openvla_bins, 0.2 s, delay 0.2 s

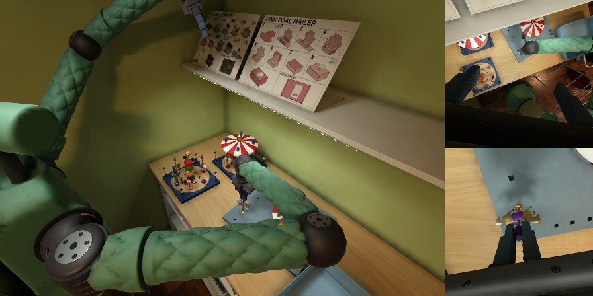R 103 242 1111, 4 82 58, 71 38 -59, 11. L -61 -418 832, 36 82 43, 5 45 -89, 110. Base. Camera 968, -4 -82 -58

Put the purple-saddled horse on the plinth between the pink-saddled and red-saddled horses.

118 113 130 127 108 114 0 128 128 127 128 128 128 255 128 128 128
